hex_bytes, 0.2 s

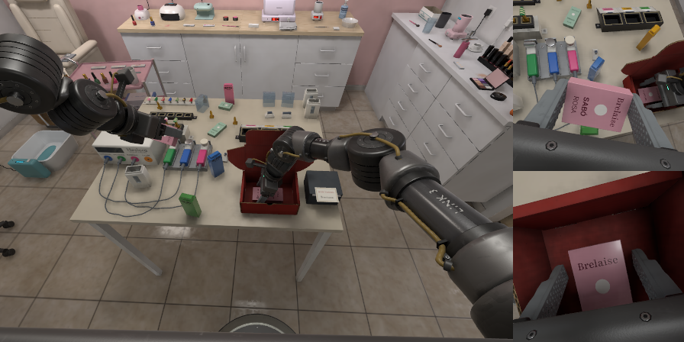R 12 706 465, -33 95 1, 4 0 100, 76. L -236 378 445, 26 74 61, 92 0 -39, 67. Base. Camera 742, 0 78 63, 100 0 0

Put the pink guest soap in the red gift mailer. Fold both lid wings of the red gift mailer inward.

8197F77698008008004F8800800800800800800695800800800
